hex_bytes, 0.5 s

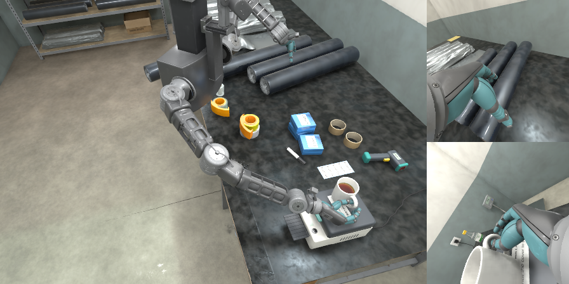R 487 962 491, 91 9 41, 38 23 -90, 18, tips 15 30 125, 21 64 125, 4 63 125, -12 64 122. L 415 866 1413, 31 94 -13, -32 -2 -95, 96, tips 15 12 123, 21 -106 124, 4 -106 125, -13 -107 122. Base. Camera 1914, -4 75 66, 100 5 0

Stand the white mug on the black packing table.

8167E9801800800800FFF8018338028007A58037FF7F18017FF797802800800800800800800000800800800800800800800800800800800800800800800
